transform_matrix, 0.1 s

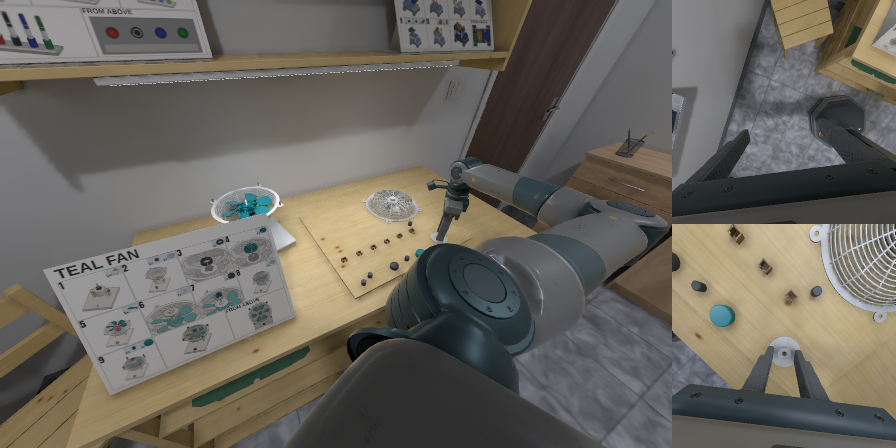R 125 -808 34, -1 0 -100, 19 -98 0, 38. L 378 531 386, 0 0 -100, 0 -100 0, 128. Base. Head -56 40. Camera 99 -71 605, 43 -63 -64, -83 -56 0
right matrix: 0.981 0.192 -0.007 0.125 0.192 -0.981 0.001 -0.808 -0.007 -0.002 -1.000 0.034; gripper: 0.038
left matrix: 1.000 0.001 -0.001 0.378 0.001 -1.000 -0.001 0.531 -0.001 0.001 -1.000 0.386; gripper: 0.128
base: 0.000 0.000 0.000
head: -0.971 0.699

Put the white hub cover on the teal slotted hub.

right matrix: 0.982 0.191 -0.006 0.125 0.191 -0.982 -0.001 -0.808 -0.006 0.000 -1.000 0.026
left matrix: 1.000 0.001 -0.003 0.378 0.001 -1.000 -0.001 0.531 -0.003 0.001 -1.000 0.386
